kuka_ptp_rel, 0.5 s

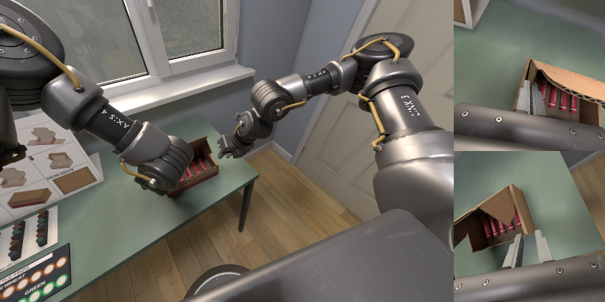R joints 104 36 -112 125 -51 -19 -8, 509 -146 919, 36 32 -87, 9 -95 -31, 23. L joints 116 -12 -130 123 -74 -26 61, 508 87 923, 66 15 -73, 27 -96 5, 2. Torso joints 693. Base. Camera 123 -26 1387, 64 -21 -74, -32 -95 0

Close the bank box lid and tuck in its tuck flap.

R: PTP_REL {A1 -11.57, A2 6.77, A3 8.47, A4 -27.20, A5 13.61, A6 53.12, A7 3.25}
R: GRIP(33.9)
L: PTP_REL {A1 0.22, A2 -0.14, A3 0.17, A4 0.18, A5 -0.12, A6 0.23, A7 0.25}
L: GRIP(0.0)
SET_torso({t1 -1.1})
